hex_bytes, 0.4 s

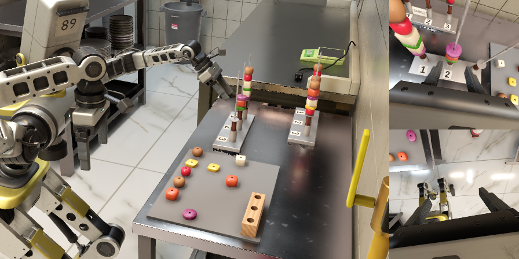R -203 536 902, 0 100 0, -14 0 -99, 110. L 153 655 1557, 68 70 -20, -29 1 -96, 51. Base. Camera 812, 2 46 89, 100 -5 0

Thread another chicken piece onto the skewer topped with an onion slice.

8008008008008008000006BCC0C7A37F97FB7F0892800800800
